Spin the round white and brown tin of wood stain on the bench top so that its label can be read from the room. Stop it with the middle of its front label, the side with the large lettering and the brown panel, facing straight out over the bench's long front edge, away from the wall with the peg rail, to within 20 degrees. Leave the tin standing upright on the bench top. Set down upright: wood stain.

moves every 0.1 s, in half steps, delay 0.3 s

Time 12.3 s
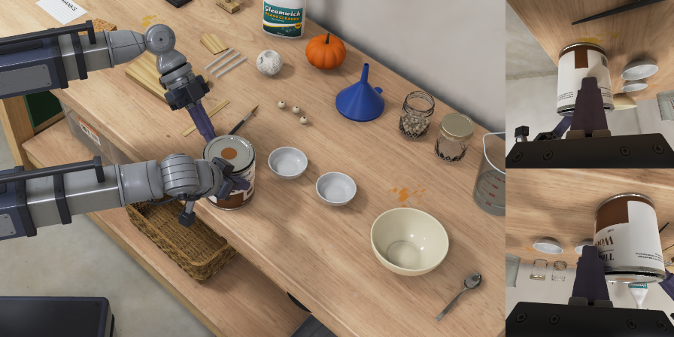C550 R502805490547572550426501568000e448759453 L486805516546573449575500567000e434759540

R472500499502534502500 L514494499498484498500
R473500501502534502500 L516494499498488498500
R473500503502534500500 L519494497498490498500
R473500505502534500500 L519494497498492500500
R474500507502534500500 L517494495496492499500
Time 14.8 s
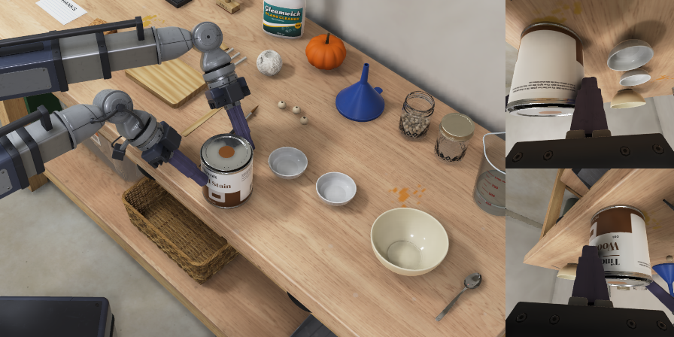C550 R481806492567573489516501599000e420759485 L504806514537573443584500554000e457759543

R527484430500492490540 L495484580493464495540
R546486427499492492540 L480486584495464495540
R553488422499492494540 L465488581497466495540
R550490416499494494540 L449490578497466495540
R546492417499494496540 L440494572498466498500
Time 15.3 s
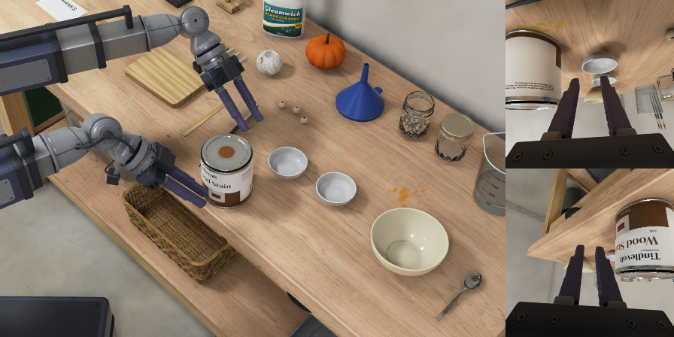C550 R483802477573568493510500599021e415759471 L505802531553568449569500572035e450759552

R539494432498494498537 L440496558500470498500
R531496451500496498500 L450498538500478500500
R519498473 L468500520500488500500
hold
R500498500
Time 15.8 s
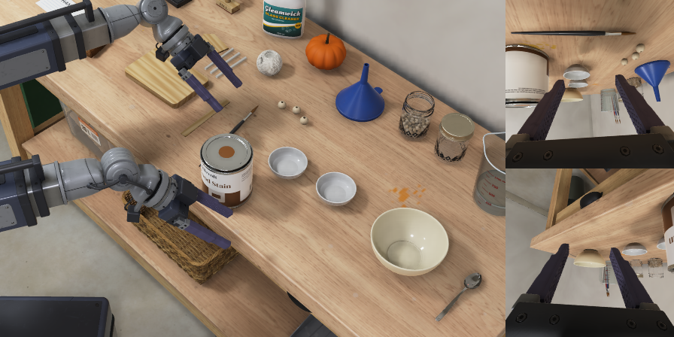C550 R495801459575566497504500600066e423759454 L492801549567565465546500589080e430759558

hold
hold
hold
hold
hold
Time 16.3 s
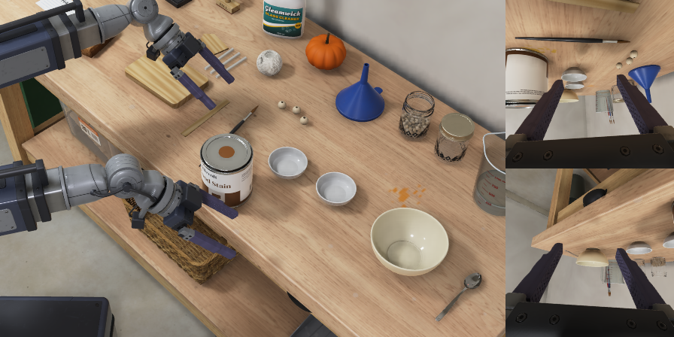C550 R496801456575566497504500600080e425759451 L489801550568566467543500590080e425759558

hold
hold
hold
hold
hold
